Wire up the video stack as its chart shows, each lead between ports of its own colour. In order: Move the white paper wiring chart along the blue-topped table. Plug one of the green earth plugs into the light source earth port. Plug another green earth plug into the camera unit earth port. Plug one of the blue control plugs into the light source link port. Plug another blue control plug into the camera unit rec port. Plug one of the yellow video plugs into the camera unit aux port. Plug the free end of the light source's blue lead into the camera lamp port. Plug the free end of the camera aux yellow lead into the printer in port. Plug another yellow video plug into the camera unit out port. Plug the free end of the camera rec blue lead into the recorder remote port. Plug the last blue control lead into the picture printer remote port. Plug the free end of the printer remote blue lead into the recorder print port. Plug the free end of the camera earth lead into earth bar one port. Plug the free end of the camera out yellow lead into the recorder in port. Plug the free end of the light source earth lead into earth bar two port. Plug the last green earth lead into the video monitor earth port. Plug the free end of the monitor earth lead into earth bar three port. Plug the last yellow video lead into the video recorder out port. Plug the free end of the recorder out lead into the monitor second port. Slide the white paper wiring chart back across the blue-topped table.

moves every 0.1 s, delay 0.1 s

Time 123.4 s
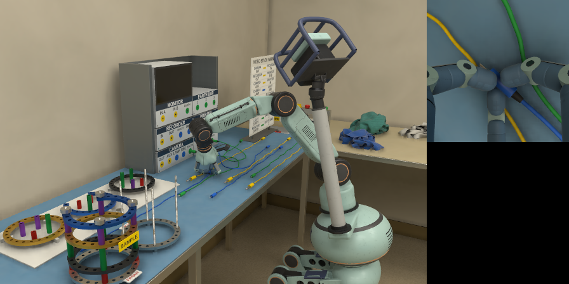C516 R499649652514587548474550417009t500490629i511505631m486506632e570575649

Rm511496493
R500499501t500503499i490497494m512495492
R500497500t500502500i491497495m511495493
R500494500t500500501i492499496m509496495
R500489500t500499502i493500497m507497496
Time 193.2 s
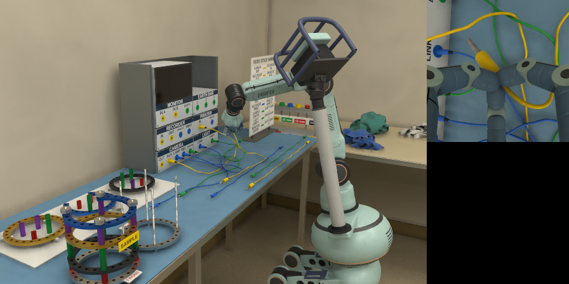C516 R519616692491577563547559434001t500493630i509503633m491503633e610556664

R455515450501478510500
R454516450500479510500
R454515450500481510500
R455515451499482510500
R455516452498482510500
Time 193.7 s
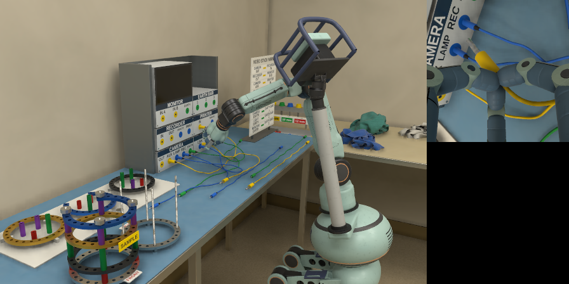C516 R493623665456571555557569456001t500493630i509503633m491503633e601559661

R454518455498484509500
R454521462498486508500
R456527476498489506500
R461531492498493504500
R469529503499496503500
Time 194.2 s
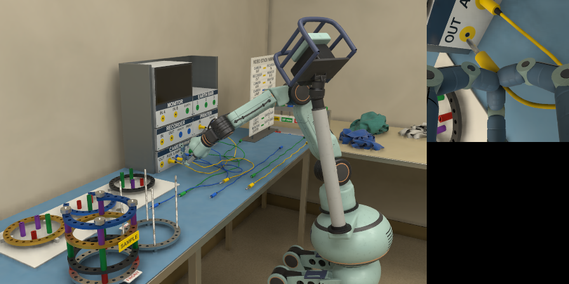C516 R469634646436565540557576468001t500493630i509503633m491503633e586564654

R479523508
R489512506
hold
R500501500
hold
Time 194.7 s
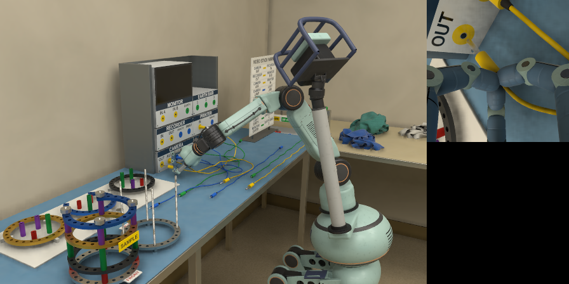C516 R461642648434564539556577469001t500493630i509503633m491503633e578569652

hold
hold
hold
hold
hold
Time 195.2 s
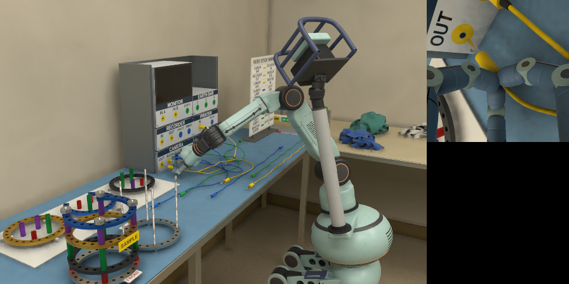C516 R461642648433564538556577469001t500493630i509503633m491503633e578569652

hold
hold
hold
hold
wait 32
R500496501
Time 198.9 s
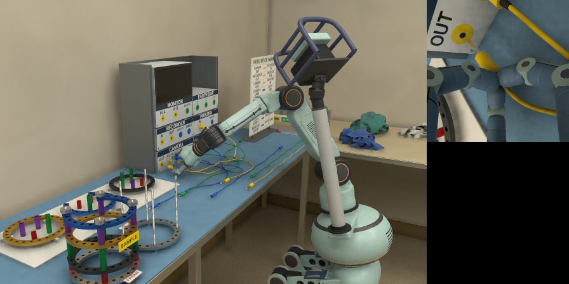C516 R461642648433564538556577469001t500493630i509503633m491503633e578569652

R500494502500501500500
R499496502
R497498502
R495501502
R494504501
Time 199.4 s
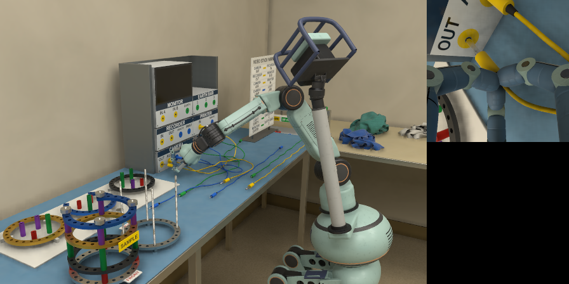C516 R460641649434564539555577468001t500493630i509503633m491503633e578569652

R494503502
R495500503
R497499502
hold
hold
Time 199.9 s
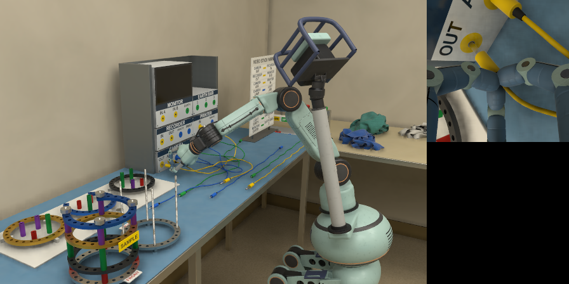C516 R458641650434564539556577468001t500493630i509503633m491503633e576571652

hold
hold
hold
hold
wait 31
R497499502
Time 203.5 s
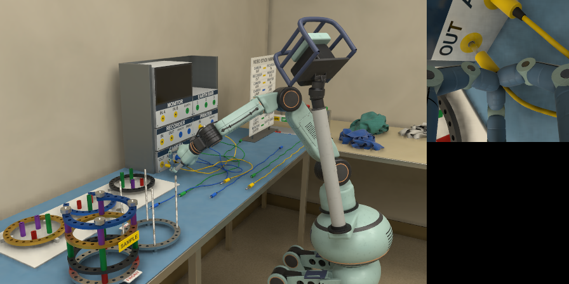C516 R458641650434564539555577468001t500493630i509503633m491503633e576571652

R494499504499500499500
R492500505
R492500505
R492501504
R491500505
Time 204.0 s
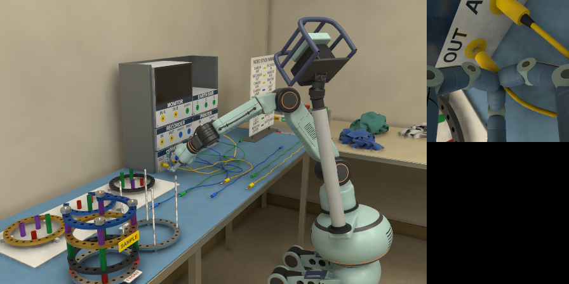C516 R455641651434565538556576467001t500494630i509503633m491503633e574572652

R490501507
R490500507
R490500506
R490500506
R490501506
